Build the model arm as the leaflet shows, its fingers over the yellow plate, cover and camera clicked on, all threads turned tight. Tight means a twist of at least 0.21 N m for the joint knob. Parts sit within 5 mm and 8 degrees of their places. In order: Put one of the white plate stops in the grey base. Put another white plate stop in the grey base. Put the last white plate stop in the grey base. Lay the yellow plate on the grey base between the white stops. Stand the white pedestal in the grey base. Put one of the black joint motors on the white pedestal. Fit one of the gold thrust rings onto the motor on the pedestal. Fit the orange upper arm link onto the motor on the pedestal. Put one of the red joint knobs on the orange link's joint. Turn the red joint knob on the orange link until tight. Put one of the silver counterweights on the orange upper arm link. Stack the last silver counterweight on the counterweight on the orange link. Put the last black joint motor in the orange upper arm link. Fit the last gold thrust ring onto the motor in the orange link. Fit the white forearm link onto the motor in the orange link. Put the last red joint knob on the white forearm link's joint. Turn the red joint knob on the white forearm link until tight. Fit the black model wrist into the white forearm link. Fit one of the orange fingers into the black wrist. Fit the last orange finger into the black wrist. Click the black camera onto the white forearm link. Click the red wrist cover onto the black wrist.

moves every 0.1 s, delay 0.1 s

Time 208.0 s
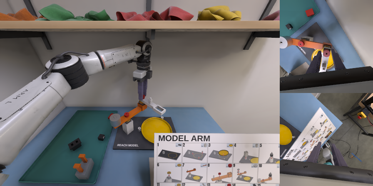C533 R592554263500600499551499414040e627511202 L504580362500600500538501593037e447523316

L500500500500449500500
L500500500501450500500
L500500500501450500500
L500500500500449500500e501495499
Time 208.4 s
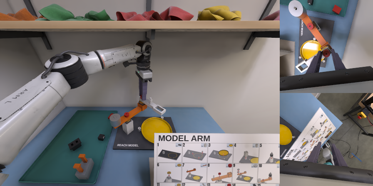C533 R592554263500600499551499414040e627511202 L504580362500600500462500592037e447523315

L500500500500449500500
L500499500500449500500
L500500500500449500500
L500500500500450500500
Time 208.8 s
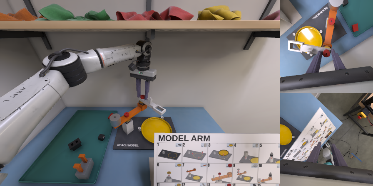C533 R592554263500600499551499414040e627511202 L504580362500600500404500529037e447521315

L500500500500450500500
L500500500500449500500
L500500500500449500500
L500500500500450500482
